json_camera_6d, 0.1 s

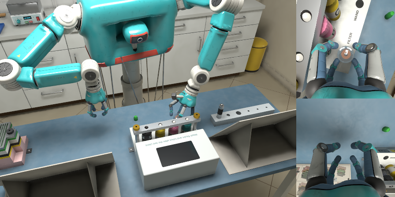R -218 56 1029, 2 76 65, 86 32 -40, 38, tips 0 -26 123, 26 0 123, 0 26 123, -26 0 123. L 136 82 1049, -36 83 42, -91 -41 4, 51, tips 0 32 123, 32 0 123, 0 -33 123, -33 0 123. Base. Camera 838, -2 -76 -65
{"right": {"position": [-0.218, 0.056, 1.029], "rotation": [0.514, -0.564, 0.646, 0.858, 0.325, -0.399], "gripper": 0.038, "thumb": [0.000, -0.026, 0.123], "index": [0.026, 0.000, 0.123], "middle": [0.000, 0.026, 0.123], "ring": [-0.026, 0.000, 0.123]}, "left": {"position": [0.136, 0.082, 1.049], "rotation": [-0.203, 0.370, -0.907, -0.911, -0.410, 0.037], "gripper": 0.051, "thumb": [0.000, 0.032, 0.123], "index": [0.032, 0.000, 0.123], "middle": [0.000, -0.033, 0.123], "ring": [-0.033, 0.000, 0.123]}, "base": [0.000, 0.000, 0.000]}

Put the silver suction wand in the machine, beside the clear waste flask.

{"right": {"position": [-0.218, 0.056, 1.029], "rotation": [0.514, -0.564, 0.646, 0.858, 0.325, -0.399], "gripper": 0.039, "thumb": [0.000, -0.026, 0.123], "index": [0.026, 0.000, 0.123], "middle": [0.000, 0.026, 0.123], "ring": [-0.026, 0.000, 0.123]}, "left": {"position": [0.136, 0.080, 1.048], "rotation": [-0.194, 0.371, -0.908, -0.914, -0.405, 0.030], "gripper": 0.052, "thumb": [0.000, 0.032, 0.123], "index": [0.033, 0.000, 0.123], "middle": [0.000, -0.033, 0.123], "ring": [-0.033, 0.000, 0.123]}, "base": [0.000, 0.000, 0.000]}
